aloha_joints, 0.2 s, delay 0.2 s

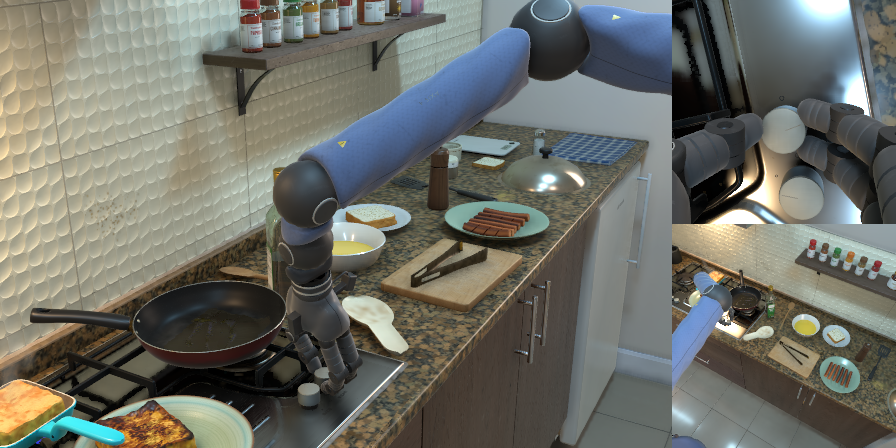R joints 98 6 -124 66 -76 11 -5, 927 -89 940, 3 -28 -96, -89 42 -15, 24, tips 0 -26 176, 15 19 178, -15 21 178. Torso joints 792. Base. Camera 491 946 1620, 35 -87 -36, -93 -37 -1
[1.718, 0.105, -2.172, 1.156, -1.322, 0.192, -0.081, 0.16, 0.000, -0.026, 0.176, 0.015, 0.019, 0.178, -0.015, 0.021, 0.178, 0.792, 0.000, 0.000, 0.000]

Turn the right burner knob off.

[1.708, 0.074, -2.192, 1.079, -1.351, 0.269, 0.070, 0.06, 0.000, -0.013, 0.171, 0.015, 0.008, 0.174, -0.015, 0.010, 0.174, 0.792, 0.000, 0.000, 0.000]
